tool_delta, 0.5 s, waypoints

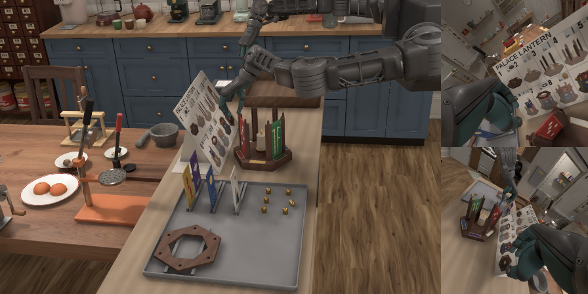R 77 692 1992, 0 100 0, -59 0 -81, 28, tips 15 26 124, 24 68 125, 6 69 125, -10 41 66. L -8 754 1633, 3 100 -4, 100 -2 2, 20, tips 15 -30 124, 21 -64 126, 4 -64 126, -13 -64 122. Base. Camera 988, -4 48 88, 100 7 0

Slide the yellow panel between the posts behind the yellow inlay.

R500500500500500500499t500500500i500500500m500499499r500500500 L344389520494498515501t500501501i500500500m500501500r500501500 B500500500
